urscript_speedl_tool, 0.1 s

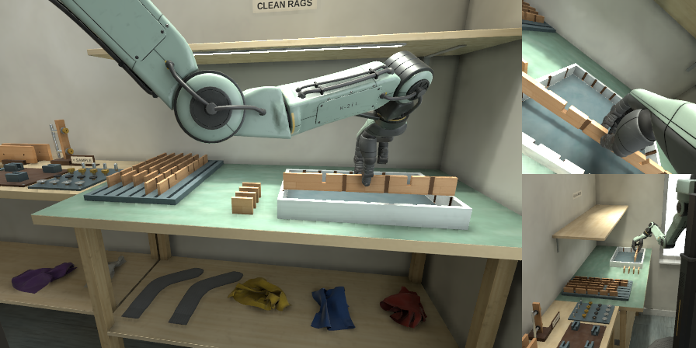R 256 198 637, 0 100 4, 19 -4 98, 2, tips 19 46 149, 31 67 150, 8 67 150, -13 45 71. Base. Camera 295, 0 28 96, 100 2 0

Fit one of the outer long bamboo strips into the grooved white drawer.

speedl(in_tool([-0.002, 0.000, 0.015, 0.00, 0.00, 0.00]), a=5)
rq_move(255)
set_thumb([0.000, 0.000, 0.000])
set_index([0.000, 0.000, 0.000])
set_middle([0.000, 0.000, 0.000])
set_ring([0.000, 0.000, 0.000])
set_base([0.000, 0.000, 0.00])
